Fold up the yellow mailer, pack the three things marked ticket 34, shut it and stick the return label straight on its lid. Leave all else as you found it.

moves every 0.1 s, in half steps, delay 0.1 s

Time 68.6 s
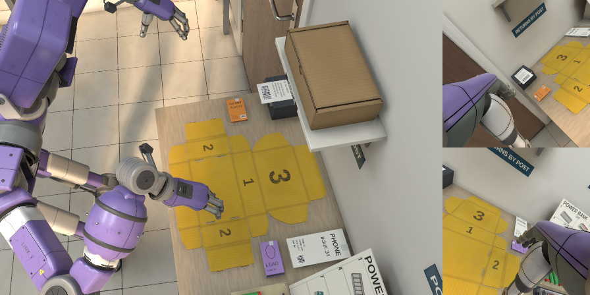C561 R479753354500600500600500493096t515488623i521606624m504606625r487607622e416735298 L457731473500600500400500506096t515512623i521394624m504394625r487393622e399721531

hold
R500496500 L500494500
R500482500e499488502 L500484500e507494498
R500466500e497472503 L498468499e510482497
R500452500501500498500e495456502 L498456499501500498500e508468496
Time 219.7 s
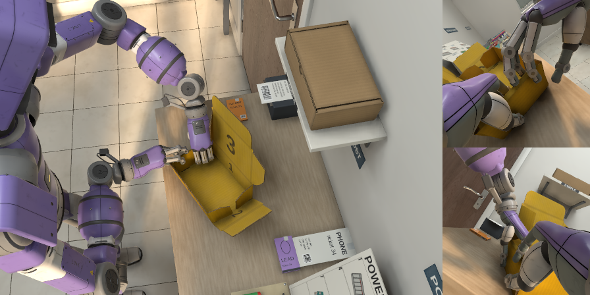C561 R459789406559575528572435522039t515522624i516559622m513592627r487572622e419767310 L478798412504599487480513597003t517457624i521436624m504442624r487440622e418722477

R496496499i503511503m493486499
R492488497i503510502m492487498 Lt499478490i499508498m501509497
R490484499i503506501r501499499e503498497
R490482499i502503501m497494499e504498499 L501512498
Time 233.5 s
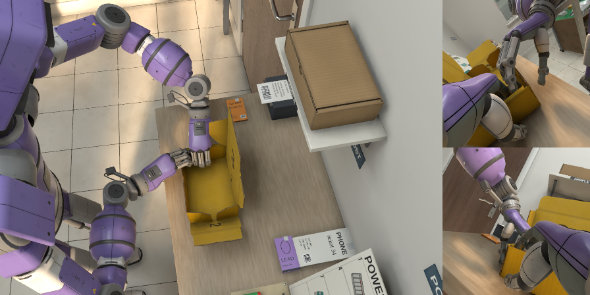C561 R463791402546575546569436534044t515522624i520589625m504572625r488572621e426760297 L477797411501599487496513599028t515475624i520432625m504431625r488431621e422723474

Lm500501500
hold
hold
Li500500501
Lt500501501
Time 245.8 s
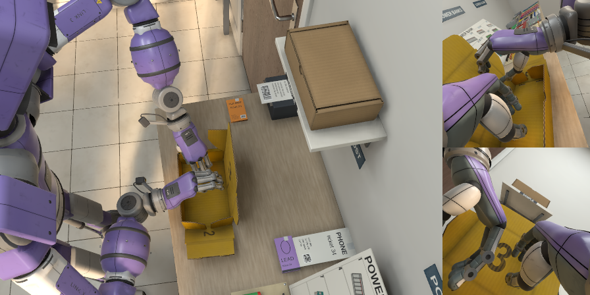C561 R490769376584550522548413513030t515524624i521569625m504569625r488570621e430754287 L475781395501600496443504582026t515474624i521433626m504432625r488432621e439679463

L503504491523506512500e527476446
L501512490521506512500e526486450
L501536492516504510500e522526474
L499568496510502508500e518572498
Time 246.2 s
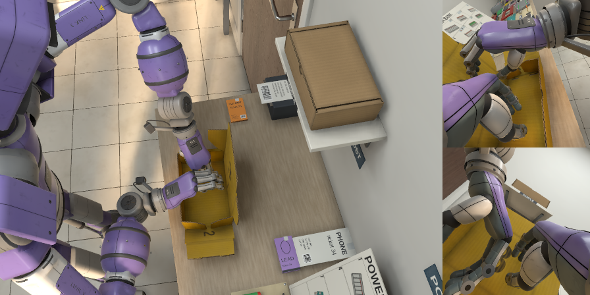C561 R490769376584550522548413513030t515524624i521569625m504569625r488570621e430754287 L475782393493599512447487584026t515474624i521433626m504432625r488432621e445674453

L500574500e506588515
L502562501e498578518
L500548500e495562515
L498532499e495544513
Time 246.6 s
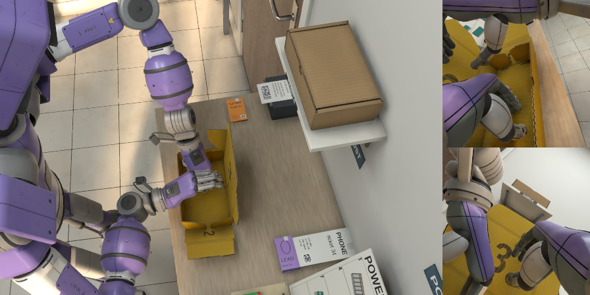C561 R490769376584550522548413513030t515524624i521569625m504569625r488570621e430754287 L475796393491598515448483584026t515474624i521433625m504432625r488432621e447688453

L499518504e496522507
Le499516504
Li500495502
Li500494502m500497501
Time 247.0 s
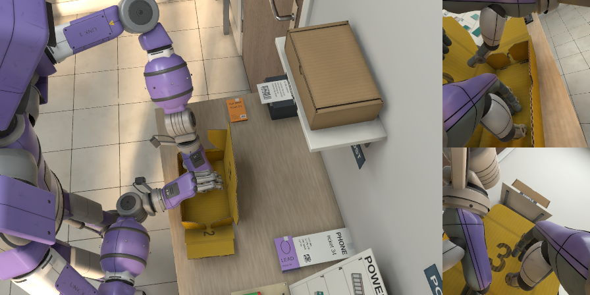C561 R490769376584550522548413513030t515524624i521569625m504569625r488570621e430754287 L475797392492599513448484584023t515474624i521437624m504435624r488432621e447693455

Li500492502m500496502
Lm500495502
R504498501 Li500491503
R506496500 Li500490503m499494502
Li500489503
hold
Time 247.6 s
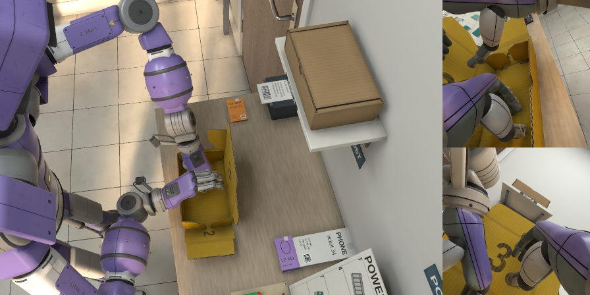C561 R490768376584550522548413513030t515524624i521569625m504569625r488570621e430754287 L475797392492599513448485584023t515474624i521437624m504434624r488432621e447693455

Li500488502m500494502
Li500487503
Rt500495500i500505500m500505500r500504500 Lm500494503
R501500496497496501500r500505500 Li500486503
R501500492494490504500
R501500485491482508500 Li501485502
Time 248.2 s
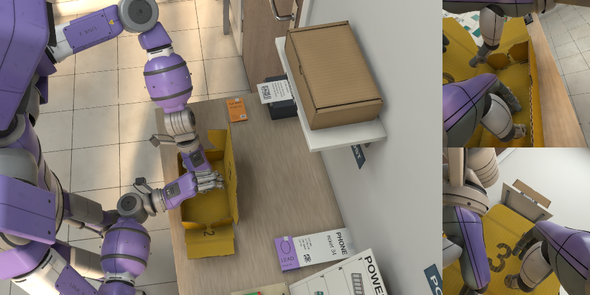C561 R490768375583551523549414515038t515521624i521573625m504573625r488574621e430754286 L475797392492599513448485584024t515474624i521436625m504433625r488432621e446693455

R500502481487474508500
R500502477484468509500 Li501484502
R498502474483466513500 Li501483502
R498502474483466513500
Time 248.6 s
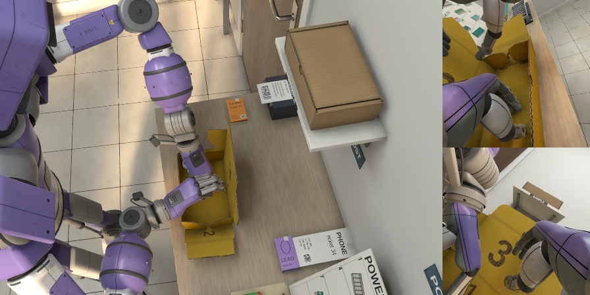C561 R489769371574558533549419533040t515520624i521574625m504574625r488575621e432746276 L475797393492599513448485584025t515474624i521435625m504433625r488432621e446693455

R500502475483466513500
R500502475483466513500 Li500482503m500494503
R500502475483466513500
R500502477483466513500e505438466
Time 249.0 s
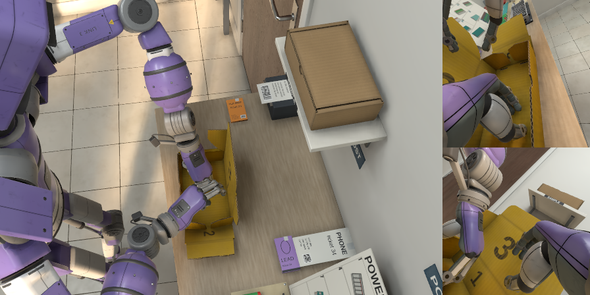C561 R488770367560569540546429554040t515520624i521574625m504574625r488575621e433733265 L475797393492599513448485584025t515474624i521435625m504433625r488432621e446693455

R500504477483466513500e507440473 Li500482502m499494502
R500504475483466513500e508444477 Li500481502
R501504473483466513500
R504500463485466512500
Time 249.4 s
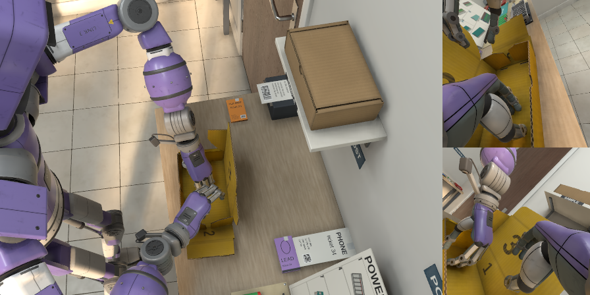C561 R487771362543579543537441572040t515520624i521574625m504574625r488575621e434721259 L475797393492599513448485584025t515474624i521434625m504432625r488432621e446693455

R507496449488464511500 Li501480502m500495502
R508496427490462511500
R510492408492462510500
R512488396494460511500
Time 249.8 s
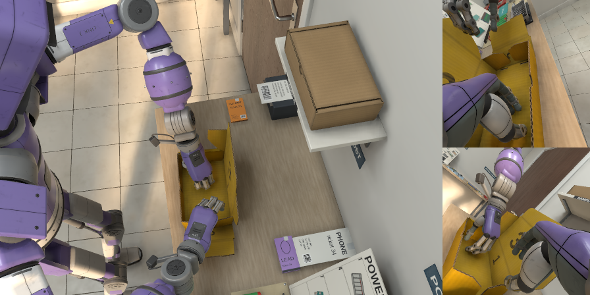C561 R487770350526586545521450584040t515520624i521574625m504574625r488575621e431715255 L475797393492599513448485584026t515474624i521434625m504432626r488432621e446693455

R513488394497460509500 Li501479501
R514490391499460510500
R512504398503462510500
R504540419512470508500
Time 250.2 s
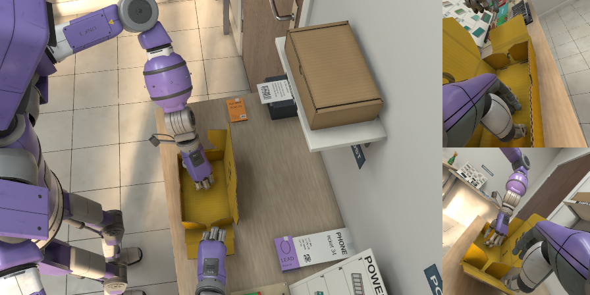C561 R489768328508587548500452588040t515520624i521574625m504574625r488575621e428712252 L475797393492599513448485584027t515474624i521432625m504432625r488432621e446693456

R498576444522478510500 Lm499496502
R491598476526488509500
R491594497525496507500 Li501483502
R492574506518502504500 Li501484502
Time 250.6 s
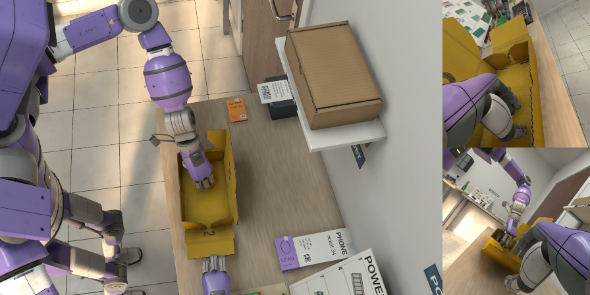C561 R488782319496579561492439579040t515520624i521574625m504574625r488575621e433722259 L475797393492599513448485584027t515474624i521430625m504432626r488432621e446693456

R494548504511502504500
R499522504
Li501485502
R502502501 Li501485503m500497501
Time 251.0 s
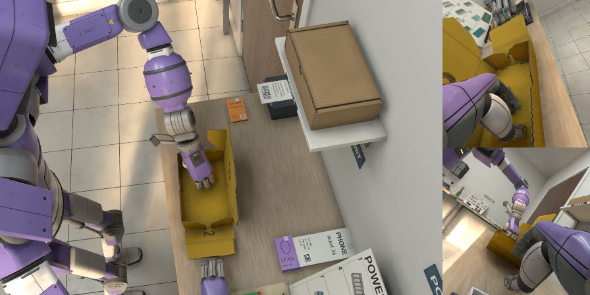C561 R486790320495574567494433574040t515520624i521574625m504574625r488575621e435731265 L475797393492599513448485584028t515474624i521430625m504432626r488432621e446693456

Li501486503
hold
hold
R503504499 Li500485501m500499500
hold
